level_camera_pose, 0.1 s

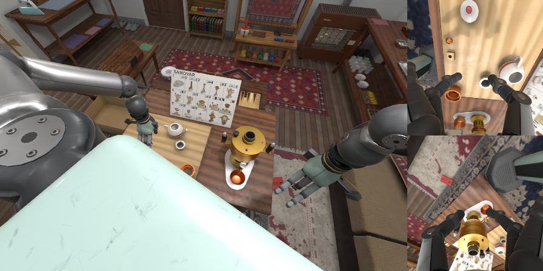R 326 532 157, -1 100 0, -82 -1 -57, 40, tips 0 -30 145, 23 103 129, 0 28 147, -23 102 129. L -255 693 423, 1 100 0, 22 0 98, 49, tips 0 34 145, 23 -102 129, 0 -33 146, -23 -102 129. Base. Head 35 58. Camera 873, 0 85 53, 100 0 0
R582633289499600500418499443040t500500500i500500500m500500500r500500500 L436673356501600500522500598049t500500500i500500500m500500500r500500500 B500500500 E500500

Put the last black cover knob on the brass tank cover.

R582633289499600500418499443041t500499500i500499500m500501500 L425677357501600500492500600050r500500499
